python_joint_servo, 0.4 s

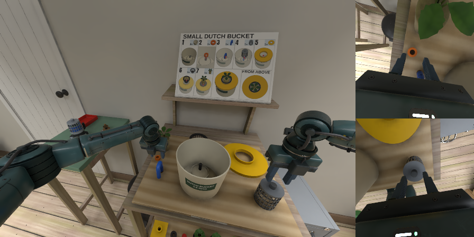R joints 123 79 -126 121 -87 84 -125, 360 -351 144, 0 0 -100, -25 -97 0, 42. L joints 76 19 -86 76 68 -76 42, 573 59 61, 25 -7 -97, -27 -96 0, 44. Torso joints 417. Base. Camera 119 -6 529, 86 -6 -51, -7 -100 0
right.servo_j([2.152, 1.376, -2.205, 2.120, -1.513, 1.459, -2.180])
right.gripper.move(0.042)
left.servo_j([1.332, 0.334, -1.492, 1.325, 1.179, -1.324, 0.738])
left.gripper.move(0.044)
torso.move(0.417)
base.move(0.000, 0.000, 0.000)

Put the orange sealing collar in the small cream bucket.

right.servo_j([2.153, 1.376, -2.205, 2.121, -1.512, 1.459, -2.179])
left.servo_j([1.291, 0.311, -1.498, 1.234, 1.169, -1.273, 0.672])
left.gripper.move(0.037)
